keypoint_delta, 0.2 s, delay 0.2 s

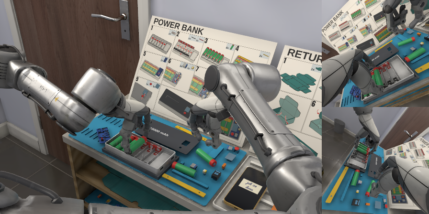R 106 521 667, 0 100 0, -63 0 77, 5, tips 17 36 122, 19 66 124, 7 47 80, -11 44 72. L -63 551 709, 1 100 1, -54 2 -84, 40, tips 12 -11 134, 16 -87 135, 7 -48 67, -11 -46 60. Base. Camera 604, 0 53 85, 100 0 0

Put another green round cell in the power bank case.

R500500500497500503503500496t500500500i500499500m500500500r500499500 L499504499509501514493501488t500490499i501509499m500500500r500501501 B500500500
